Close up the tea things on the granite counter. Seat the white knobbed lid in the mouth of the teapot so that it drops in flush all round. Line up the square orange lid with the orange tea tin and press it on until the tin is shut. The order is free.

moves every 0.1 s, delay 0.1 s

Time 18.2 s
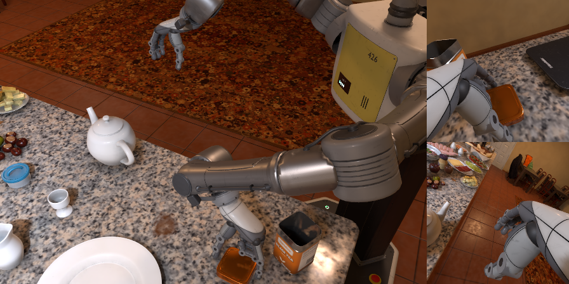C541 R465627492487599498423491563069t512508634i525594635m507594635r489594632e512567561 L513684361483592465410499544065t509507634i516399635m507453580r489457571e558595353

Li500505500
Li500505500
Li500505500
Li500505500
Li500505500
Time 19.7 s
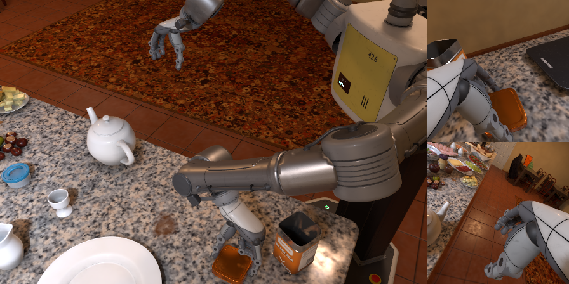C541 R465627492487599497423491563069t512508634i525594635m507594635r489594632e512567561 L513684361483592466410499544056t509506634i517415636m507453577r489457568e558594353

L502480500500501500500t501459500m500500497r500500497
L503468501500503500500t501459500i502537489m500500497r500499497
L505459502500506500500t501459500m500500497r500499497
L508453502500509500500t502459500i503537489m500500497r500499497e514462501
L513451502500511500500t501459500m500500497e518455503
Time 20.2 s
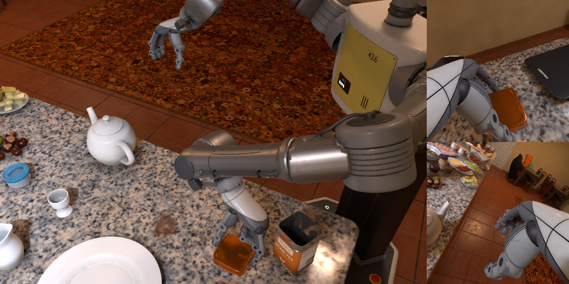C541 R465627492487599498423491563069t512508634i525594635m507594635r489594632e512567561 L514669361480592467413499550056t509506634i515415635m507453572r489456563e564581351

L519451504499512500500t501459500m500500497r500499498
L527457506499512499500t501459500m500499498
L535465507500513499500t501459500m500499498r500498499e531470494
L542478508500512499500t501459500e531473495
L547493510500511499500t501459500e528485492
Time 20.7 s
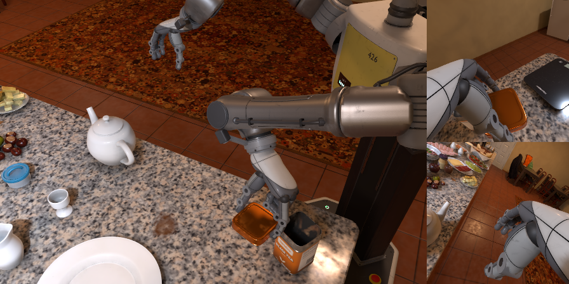C541 R465627492487599497423491563069t512508634i525594635m507594635r489594632e512567561 L525647364473592472426499567056t509506634i517415636m507452568r489454561e578565349

L543506510500510499500t501459500e520497491
L535514508500507499500t501459500e509503493
L523516505500504499500t501459500
L512513503t501459500
L506507502t501459500
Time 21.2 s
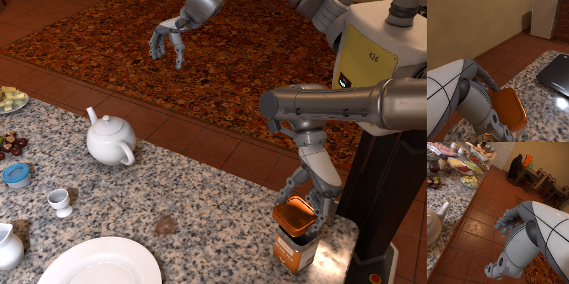C541 R465626492487599498423491563069t512508634i525594635m507594635r489594632e512567560 L545650368469592476438499579057t509506634i517415636m507452567r489453560e588562345

Lt501459500
Lt501459500
Lt501459500
Lt500460500
L500500499500500498500t500460500
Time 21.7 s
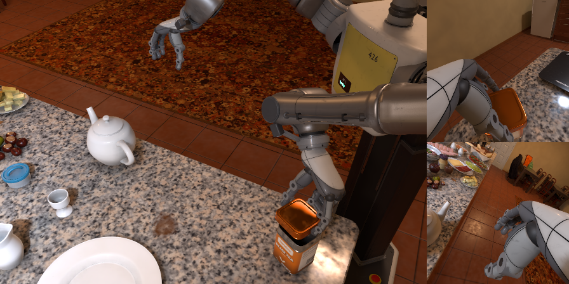C541 R465626492487599498423491563069t512508634i525594635m507594635r489594632e512567560 L547652369469592477438499579057t509506634i517415636m507452567r489453560e587563344

L501500497499500495500t500460500
L501501496498500493500t500459500i504538489
L501502497498501493500t500459500
L501503498499500493500t500459500
L500503500499500494500t500459500i505537489
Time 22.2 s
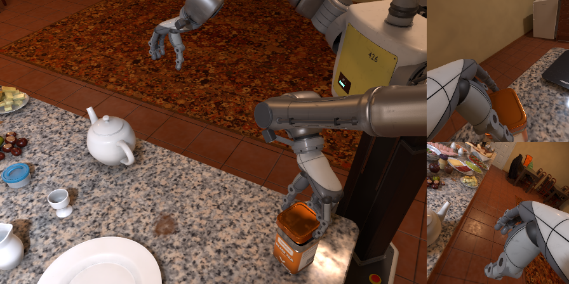C541 R465627492487599498423491563069t512508634i525594635m507594635r489594632e512567560 L547653367481595475439508579057t509506634i516415635m507452567r489453560e584564346

L500503501t500459500
L501502501t500460500
L503502500500500500500t500460500i504538489
L504501500t500460500
L503501500t500460500
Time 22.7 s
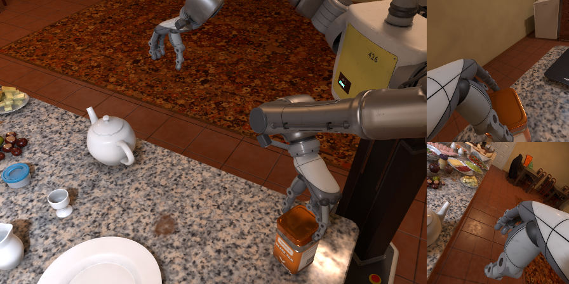C541 R465627492487599498423491563069t512508634i525594635m507594635r489594632e512567560 L547655367483595474439511579056t509506634i518415636m507452567r489453560e582565346

L502502500500500501500t500460500
L502503500500500503500t500460500
L503503501501500505500t500460500
L503504501501500506500t500460500
L503504500501500507500t500460500
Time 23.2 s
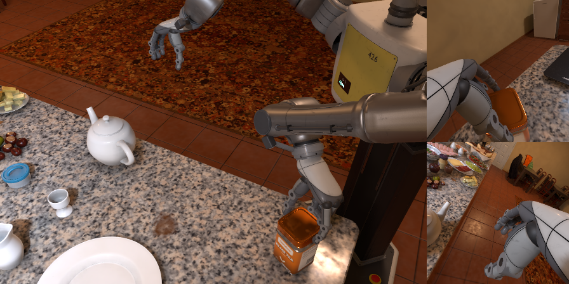C541 R465627492487599498423491563069t512508634i525594635m507594635r489594632e512567560 L548657367478594475439507579056t509506634i518415636m507452567r489453560e583566345

L502505500501500506500t501460500
L501507500t501460500
L501509501t501460500
L501509501t501460500
L501509500t501460500i502537489
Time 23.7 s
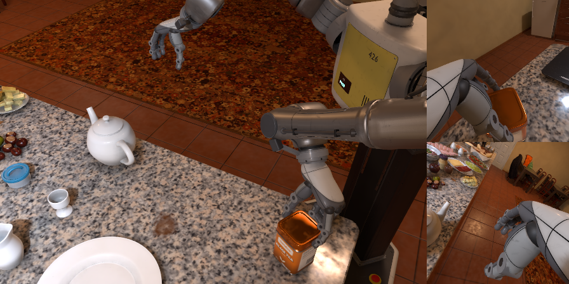C541 R465626492486599497423491563069t512508634i525594635m507594635r489594632e512567560 L548660367472593476439502579056t509505634i519415636m507452567r489453560e584567344

Lt502458500
R500500499 L500505500t502458500
L500500500t502458500
L501498500t502458500
L501499500t502458500
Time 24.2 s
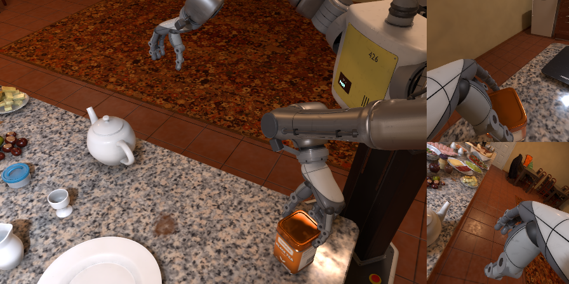C541 R465627492487599498423491563069t512508634i525594635m507594635r489594632e511567560 L548660367472593477439501579056t509505634i517415636m507452567r489453560e585568343

Lt502458500
Lt502458500
Lt502458500
Lt502458500
Lt501458500
L501500499t501458500e497498503
Lt501458500
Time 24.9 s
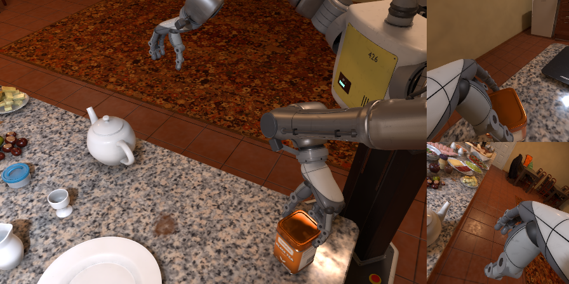C541 R465627492487599498423491563069t512508634i525594635m507594635r489594632e512567560 L548660367472593476439502579056t509506634i517415636m507452567r489453560e584567343

Lt501458500
Lt501458500
Lt501458500
Lt500470502i502527494
L500499501t500492501i501508499
L499499502t500501500i500499500
L499499503
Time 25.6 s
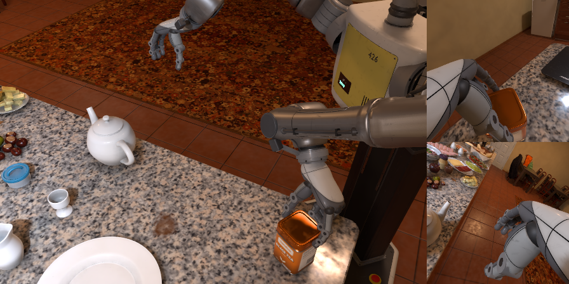C541 R465627492487599498423491563069t512508634i525594635m507594635r489594632e512567560 L548660367472593476439502579058t509506633i517414636m507452567r489453560e584567344

Lt500501500
L500495502i500501500
L501489501t500502500i500498500
L502479500t500503500i500491500m500501504r500502503
L504470500i500483500m500502507r500503507
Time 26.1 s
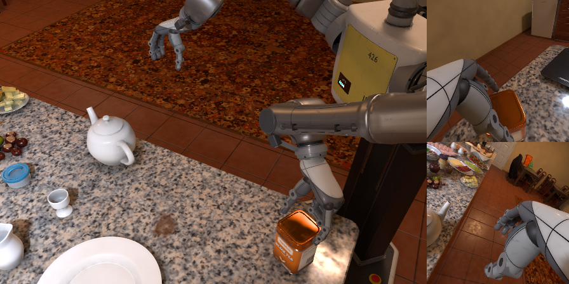C541 R465627492487599498423491563069t512508634i525594635m507594635r489594632e512567560 L547656367472593476439502579062t509509633i517411636m507452568r489453561e585565344

L507463501i500485500m500502508r500503507
L509461502t500499500i500486499m500500507r500501506
L511467503m500499506r500500504e520486500
L512476503r500500503
L510484502
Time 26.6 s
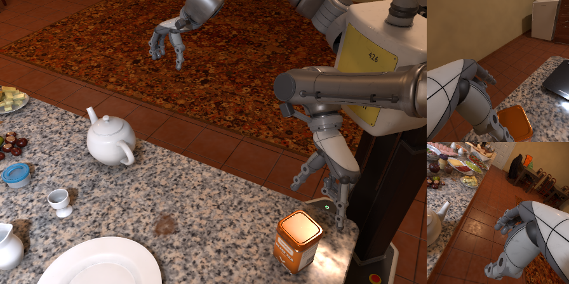C541 R465627492487599498423491563069t512508634i525594635m507594635r489594632e512567560 L551638368472593476439502579073t509510633i517389635m507453579r489456570e597558343

L507491502r500500501
L504496501
hold
hold
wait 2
L502499502
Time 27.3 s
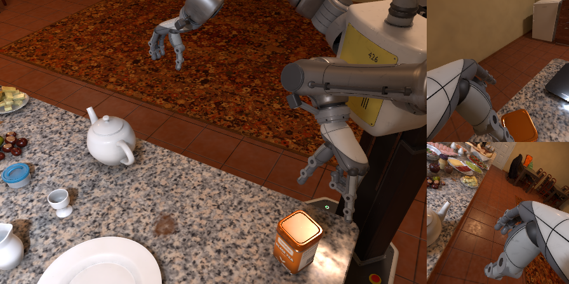C541 R465627492487599498423491563069t512508634i525594635m507594635r489594632e512567560 L554635368472593476439502579073t509510633i517389635m507453580r489456571e601556343

Lt500499501
hold
hold
hold
hold
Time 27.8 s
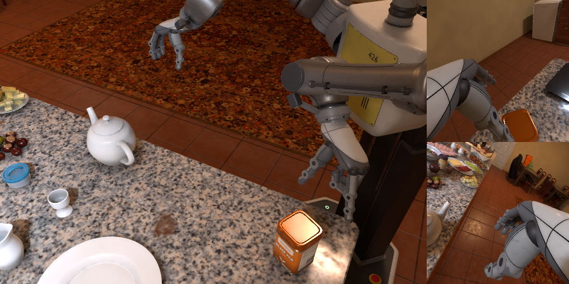C541 R465627492487599498423491563069t512508634i525594635m507594635r489594632e512567560 L554635368472593476439502579072t509509633i517389635m507453580r489456571e600556343

hold
hold
hold
hold
hold
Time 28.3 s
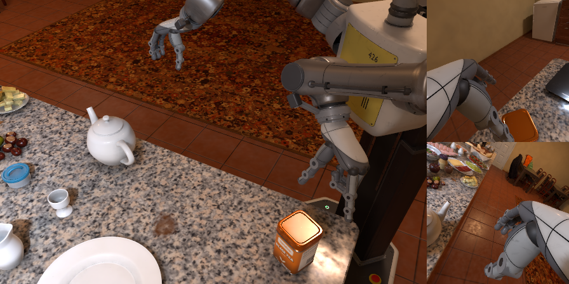C541 R465627492487599498423491563069t512508634i525594635m507594635r489594632e512567560 L554635368472593476439502579072t509509633i517389635m507453580r489456571e600556343

hold
hold
hold
hold
hold
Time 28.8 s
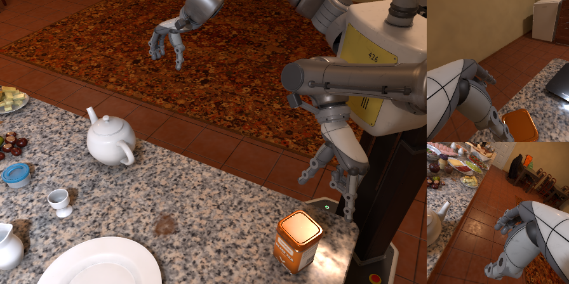C541 R465627492487599498423491563069t512508634i525594635m507594635r489594632e512567560 L554635368472593476439502579072t509509633i517389635m507453580r489456571e600556343

done
